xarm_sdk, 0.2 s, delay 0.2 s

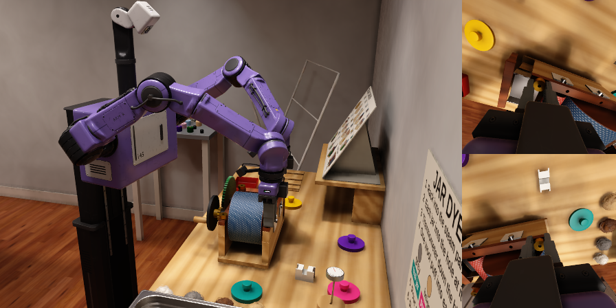R 596 -98 147, 1 0 -100, 15 -99 0, 22. L 544 115 146, 0 0 -100, 35 -94 0, 22. Base. Camera 949 -1087 695, -41 85 -32, 90 43 0
right.set_servo_cartesian([596.5, -98.0, 146.7, -179.9, -0.5, 8.7])
right.set_gripper_position(201)
left.set_servo_cartesian([544.2, 115.0, 146.3, -179.9, 0.1, 20.3])
left.set_gripper_position(201)
base.move(0.0, 0.0, 0.0)

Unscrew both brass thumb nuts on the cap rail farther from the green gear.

right.set_servo_cartesian([596.2, -97.3, 146.9, -179.9, -0.5, 18.2])
right.set_gripper_position(328)
left.set_servo_cartesian([544.7, 113.6, 146.1, -179.9, 0.0, 29.8])
left.set_gripper_position(291)
base.move(0.1, 0.0, 0.0)
